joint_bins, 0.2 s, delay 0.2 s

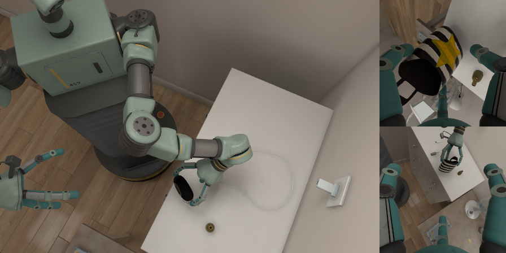R joints 83 41 -39 106 -98 104 -133, 449 -96 381, 5 78 -63, 99 -9 -4, 142, tips 0 -82 147, 71 41 147, -71 41 147. L joints 103 -19 116 99 52 129 -22, 520 214 115, 13 -63 -77, -15 75 -64, 106, tips 0 60 147, 53 -31 146, -53 -31 146. Torso joints 464. Camera 647 180 1111, -31 9 -95, 32 95 -1

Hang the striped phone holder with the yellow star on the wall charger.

128 128 128 128 128 128 128 255 128 128 128 128 128 128 128 128 128 125 127 118 140 141 132 143 164 128 128 128 127 128 129 129 128 129 128
